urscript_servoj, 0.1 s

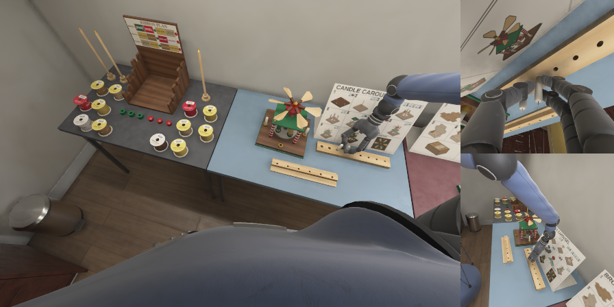R joints 79 68 -122 76 -57 24 -108, 556 -685 50, -21 29 -93, -89 -45 6, 4, tips 0 -16 177, 15 14 178, -15 8 178. Torso joints 894. Base. Camera 121 -19 931, 48 -6 -88, -12 -99 -1
servoj([1.3826, 1.1900, -2.1306, 1.3311, -1.0021, 0.4154, -1.8767])
rq_move(248)
set_thumb([0.000, -0.016, 0.177])
set_index([0.015, 0.014, 0.178])
set_middle([-0.015, 0.008, 0.178])
set_torso([0.894])
set_base([0.000, 0.000, 0.0000])

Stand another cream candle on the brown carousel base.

rq_move(252)
set_thumb([0.000, -0.013, 0.176])
set_index([0.015, 0.011, 0.178])
set_middle([-0.015, 0.010, 0.177])
set_base([0.000, 0.000, 0.0001])
